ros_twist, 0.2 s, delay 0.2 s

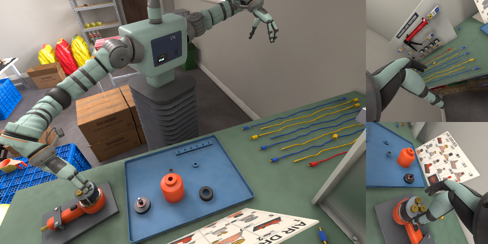R 378 -611 145, 0 2 -100, 96 27 1, 68, tips 13 -1 105, 20 79 106, 6 80 105. L 455 233 362, 0 0 -100, -100 0 0, 81, tips 13 10 103, 18 -89 104, 3 -90 105. Base. Camera 846 -544 609, -61 47 -64, 67 73 -10

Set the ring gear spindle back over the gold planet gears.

right_twist: {linear: {x: 0.054, y: 0.048, z: 0.042}, angular: {x: 0.00, y: 0.01, z: -0.13}}
right_gripper: {position: 0.070}
right_thumb: {thumb_x: 0.000, thumb_y: 0.000, thumb_z: 0.000}
right_index: {index_x: 0.000, index_y: 0.000, index_z: 0.000}
right_middle: {middle_x: 0.000, middle_y: 0.006, middle_z: 0.000}
left_twist: {linear: {x: 0.000, y: -0.002, z: 0.000}, angular: {x: 0.00, y: 0.00, z: 0.00}}
left_gripper: {position: 0.081}
left_thumb: {thumb_x: 0.000, thumb_y: 0.000, thumb_z: 0.000}
left_index: {index_x: 0.000, index_y: 0.000, index_z: 0.000}
left_middle: {middle_x: 0.000, middle_y: 0.000, middle_z: 0.000}
cmd_vel: {linear: {x: 0.000, y: 0.000}, angular: {z: 0.00}}
